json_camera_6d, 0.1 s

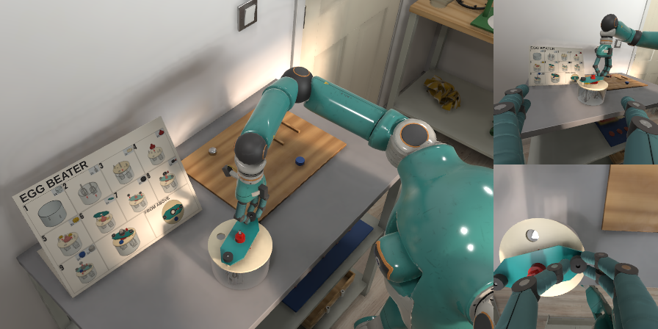R 9 128 1306, 0 70 72, 60 -58 56, 14, tips 0 -15 145, 12 15 147, -12 17 147. L 64 370 995, -49 -58 66, 87 -35 34, 126, tips 0 75 145, 12 -74 147, -12 -74 147. Base. Camera 1170, 0 -70 -72
{"right": {"position": [0.009, 0.128, 1.306], "rotation": [-0.801, -0.430, 0.417, 0.599, -0.575, 0.557], "gripper": 0.014, "thumb": [0.000, -0.015, 0.145], "index": [0.012, 0.015, 0.147], "middle": [-0.012, 0.017, 0.147]}, "left": {"position": [0.064, 0.370, 0.995], "rotation": [-0.033, -0.738, -0.674, 0.873, -0.350, 0.341], "gripper": 0.126, "thumb": [0.000, 0.075, 0.145], "index": [0.012, -0.074, 0.147], "middle": [-0.012, -0.074, 0.147]}, "base": [0.000, 0.000, 0.000]}

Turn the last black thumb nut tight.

{"right": {"position": [0.008, 0.127, 1.306], "rotation": [-0.402, -0.658, 0.637, 0.916, -0.289, 0.280], "gripper": 0.000, "thumb": [0.000, -0.005, 0.141], "index": [0.012, 0.006, 0.144], "middle": [-0.012, 0.007, 0.144]}, "left": {"position": [0.064, 0.370, 0.995], "rotation": [-0.033, -0.738, -0.674, 0.873, -0.350, 0.341], "gripper": 0.126, "thumb": [0.000, 0.075, 0.145], "index": [0.012, -0.074, 0.147], "middle": [-0.012, -0.074, 0.147]}, "base": [0.000, 0.000, 0.000]}
